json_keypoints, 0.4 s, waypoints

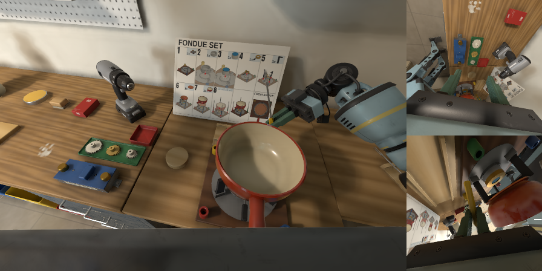R 488 -215 140, -31 79 -53, -94 -15 31, 12. L 409 504 333, 20 -42 -88, 92 -23 32, 58. Base. Camera 154 -1 495, 63 0 -77, -1 -100 0
{"right": {"points": [524.8, -310.6, 203.2, 503.1, -212.9, 135.1, 473.0, -217.8, 145.2]}, "left": {"points": [385.9, 554.6, 438.9, 445.4, 494.7, 345.1, 373.6, 513.0, 320.4]}, "base": [0.0, 0.0, 0.000]}

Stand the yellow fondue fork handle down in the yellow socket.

{"right": {"points": [537.2, -168.1, 171.5, 486.9, -65.4, 133.9, 469.6, -75.3, 135.1]}, "left": {"points": [385.8, 554.7, 438.8, 445.4, 494.8, 345.1, 373.5, 513.1, 320.3]}, "base": [-0.1, 0.1, 0.000]}
